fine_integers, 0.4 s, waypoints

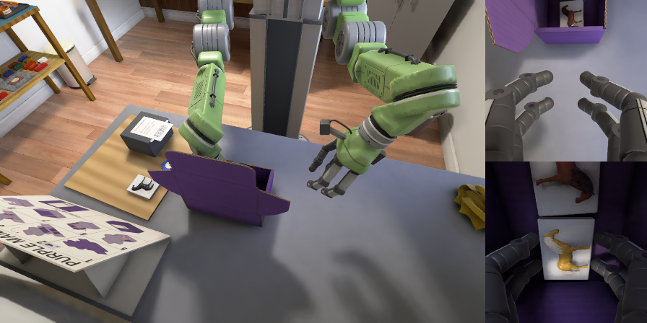R 588 -43 18, 0 0 -100, 100 4 0, 63, tips 18 -39 147, 18 40 147, -18 39 147, -18 -39 147. L 567 220 169, 14 -40 -91, -99 -4 -14, 30, tips 18 23 146, 18 -23 146, -18 -23 146, -18 23 146. Base. Camera 896 163 645, -55 -21 -81, -30 95 -4
58756,-4287,1787,-21772,-22621,-2,6269,1843,-3890,14690,1842,3979,14656,-1842,3889,14650,-1842,-3904,14661,56738,21978,16914,20612,-20348,5831,2979,1838,2285,14645,1842,-2294,14646,-1842,-2292,14610,-1842,2304,14644,0,0,0

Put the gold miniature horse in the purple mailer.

58768,-4311,2459,-21768,-22611,1,6810,1843,-4039,14687,1842,4313,14659,-1842,4290,14650,-1842,-4234,14662,56769,21966,16903,20619,-20358,5815,2979,1838,2327,14650,1842,-2283,14652,-1842,-2337,14613,-1842,2364,14641,-22,23,1
